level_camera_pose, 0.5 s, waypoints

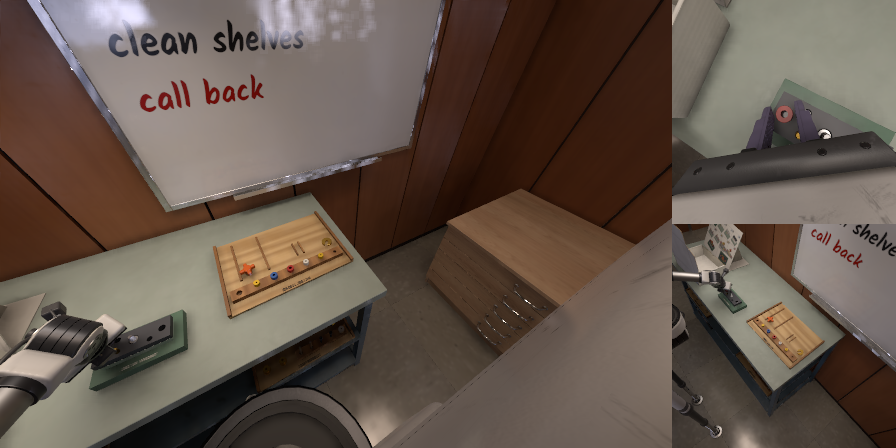R -545 560 185, -53 82 21, 38 1 93, 30. Base. Camera 634, 0 68 74, 100 0 0
R364640296447582521538501593030 B500500500

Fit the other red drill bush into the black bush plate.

R365635297447582521538500593035 B500499500
